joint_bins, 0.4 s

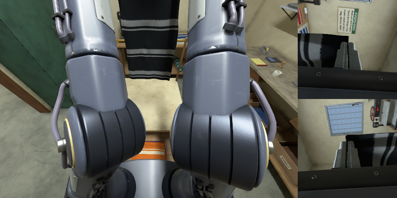R joints -79 41 -102 53 44 35 -104, 585 -90 1631, 100 7 0, 0 0 -100, 2. L joints -77 46 -111 54 60 40 -111, 584 103 1630, 100 -7 0, 0 0 100, 2. Torso joints 590. Base. Head 0 50. Camera 49 0 1600, 64 0 -77, 0 -100 0

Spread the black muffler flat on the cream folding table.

128 128 128 128 128 128 128 0 128 128 128 128 128 128 128 0 128 128 128 128 128 128
